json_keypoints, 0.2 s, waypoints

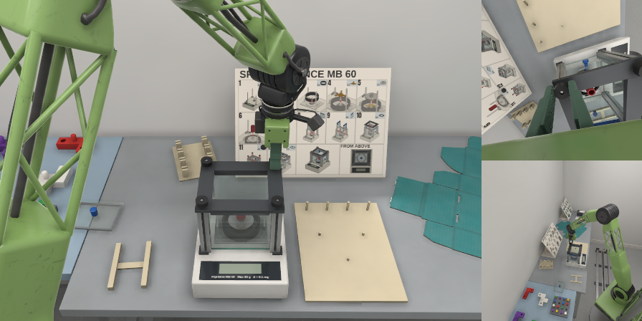R 754 -18 201, 0 0 -100, -84 -54 0, 24. Base. Camera 130 -398 814, 61 47 -64, 60 -80 -1
{"arm": {"points": [754.1, -17.8, 321.1, 773.1, -6.2, 201.1, 735.9, -30.3, 201.1]}, "base": [0.0, 0.0, 0.000]}

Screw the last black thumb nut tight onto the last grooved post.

{"arm": {"points": [754.0, -17.9, 321.2, 772.3, -14.3, 201.2, 736.9, -22.0, 201.1]}, "base": [-0.1, 0.1, 0.000]}
